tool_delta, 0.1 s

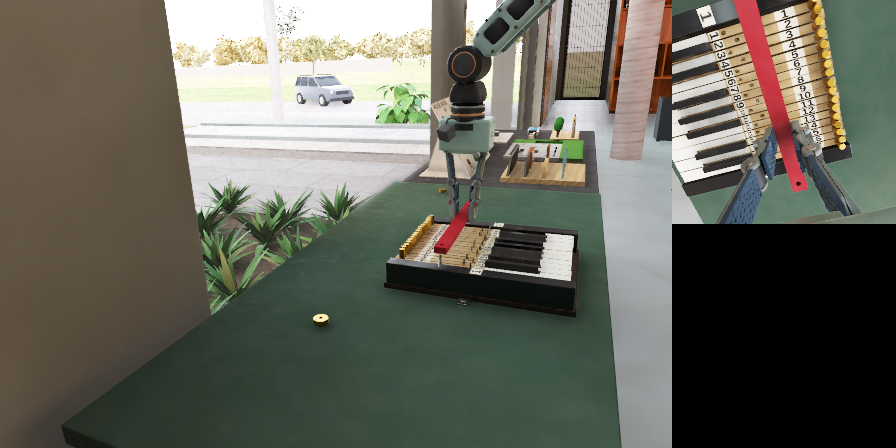R 243 310 963, -1 100 0, -90 -1 43, 21. Base. Camera 405, -2 32 95, 100 5 0

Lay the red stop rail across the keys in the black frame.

R500501501500500500479 B500500500
